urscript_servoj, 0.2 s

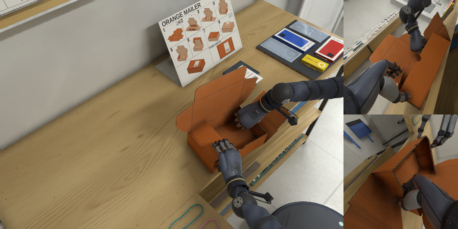R joints 18 18 -42 99 14 -68 -28, 507 -81 870, 30 -36 -88, 46 87 -20, 0, tips 16 35 125, 20 49 125, 5 47 124, -12 45 121, -27 49 109. L joints 20 49 -54 92 -4 20 27, 526 137 931, 62 -43 -66, -20 73 -66, 61, tips 16 -9 125, 21 -86 126, 4 -83 125, -12 -81 122, -28 -83 109. Torso joints 826. Base. Camera 407 742 1855, 29 -58 -76, -89 -45 0
servoj([0.3227, 0.3114, -0.7350, 1.7290, 0.2457, -1.1856, -0.4953]) # right
rq_move(255) # right
set_thumb([0.016, 0.035, 0.125]) # right
set_index([0.020, 0.049, 0.125]) # right
set_middle([0.005, 0.047, 0.124]) # right
set_ring([-0.012, 0.045, 0.121]) # right
set_little([-0.027, 0.049, 0.109]) # right
servoj([0.3557, 0.8553, -0.9452, 1.6092, -0.0764, 0.3404, 0.4717]) # left
rq_move(93) # left
set_thumb([0.016, -0.009, 0.125]) # left
set_index([0.021, -0.086, 0.126]) # left
set_middle([0.004, -0.083, 0.125]) # left
set_ring([-0.012, -0.081, 0.122]) # left
set_little([-0.028, -0.083, 0.109]) # left
set_torso([0.826])
set_base([0.000, 0.000, 0.0000])

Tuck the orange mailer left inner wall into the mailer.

servoj([0.3210, 0.3114, -0.7376, 1.7047, 0.2564, -1.1724, -0.5028]) # right
set_thumb([0.017, 0.054, 0.118]) # right
set_index([0.020, 0.043, 0.123]) # right
set_middle([0.005, 0.046, 0.123]) # right
set_ring([-0.012, 0.046, 0.121]) # right
servoj([0.3698, 0.8543, -0.9587, 1.6075, -0.0807, 0.3299, 0.4799]) # left
rq_move(136) # left
set_thumb([0.015, -0.016, 0.125]) # left
set_index([0.021, -0.081, 0.126]) # left
set_ring([-0.012, -0.080, 0.122]) # left
set_little([-0.028, -0.081, 0.109]) # left
set_base([0.000, 0.000, -0.0004])
